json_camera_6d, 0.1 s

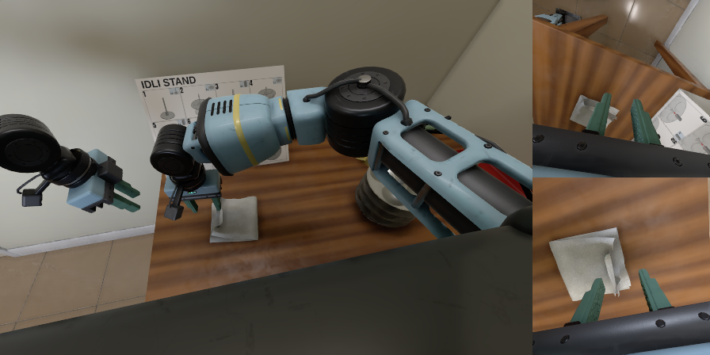R -155 75 540, 3 59 81, -100 9 -3, 50. L -309 52 483, 24 50 84, -35 -76 55, 30. Base. Camera 563, 0 -60 -80
{"right": {"position": [-0.155, 0.075, 0.540], "rotation": [0.092, 0.800, -0.592, -0.995, 0.095, -0.027], "gripper": 0.050}, "left": {"position": [-0.309, 0.052, 0.483], "rotation": [-0.908, 0.420, 0.009, -0.346, -0.761, 0.549], "gripper": 0.030}, "base": [0.000, 0.000, 0.000]}

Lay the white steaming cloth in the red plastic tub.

{"right": {"position": [-0.151, 0.077, 0.544], "rotation": [0.092, 0.800, -0.592, -0.995, 0.095, -0.027], "gripper": 0.050}, "left": {"position": [-0.309, 0.052, 0.483], "rotation": [-0.908, 0.420, 0.009, -0.346, -0.761, 0.549], "gripper": 0.030}, "base": [0.000, 0.000, 0.000]}
